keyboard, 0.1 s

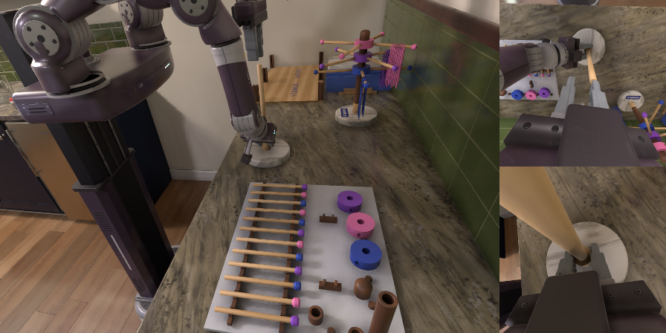R 3 455 791, 20 71 67, 96 0 -29, 27. L -5 178 771, 0 100 1, 36 -1 93, 26. Base. Camera 508, -6 57 82, 99 11 0

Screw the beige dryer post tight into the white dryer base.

R> d3 w6 q1 x14
